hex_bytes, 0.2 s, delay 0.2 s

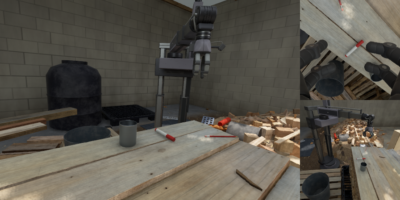R 217 4 672, 1 100 0, -20 0 -98, 58, tips 18 -43 145, 18 31 132, -18 31 132, -18 -31 132. Camera 974, 1 18 98, 100 -5 0

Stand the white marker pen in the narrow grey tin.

6389927FF7EE807B9AB778008597EA8007C88098007C8809800836809
